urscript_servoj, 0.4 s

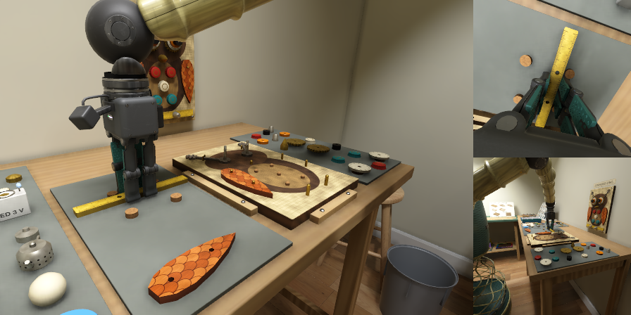R joints 121 19 58 102 -63 -66 -23, 699 46 806, 0 0 -100, 100 3 0, 19. Torso joints 425. Camera 288 202 1008, 69 -64 -34, -67 -74 3
servoj([2.1174, 0.3238, 1.0126, 1.7800, -1.0946, -1.1521, -0.3973])
rq_move(212)
set_torso([0.425])

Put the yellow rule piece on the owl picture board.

servoj([2.1393, 0.3459, 1.0359, 1.7894, -1.0803, -1.1863, -0.4023])
rq_move(255)
